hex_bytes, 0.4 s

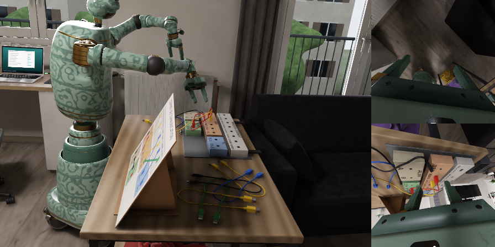R 104 478 1585, 34 70 -63, 88 0 48, 55. L -39 345 2062, 20 97 16, 60 1 -80, 110. Base. Camera 582, 2 36 93, 100 -6 0

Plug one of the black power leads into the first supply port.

86881F8737B976F7C0800800800800800800800000800800800
